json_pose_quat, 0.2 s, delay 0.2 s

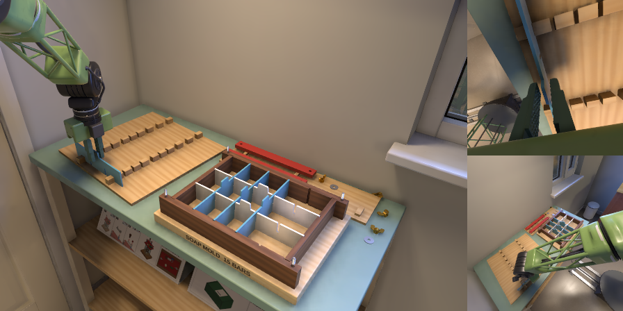R 954 337 48, 1 1 -100, 92 -40 0, 17. Base. Camera 256 -281 632, 80 24 -55, 31 -95 3
{"arm": {"position": [0.954, 0.337, 0.048], "rotation": [0.002, -0.836, -0.549, -0.004], "gripper": 0.017}, "base": [0.000, 0.000, 0.000]}

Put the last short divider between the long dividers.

{"arm": {"position": [0.954, 0.337, 0.047], "gripper": 0.001}}
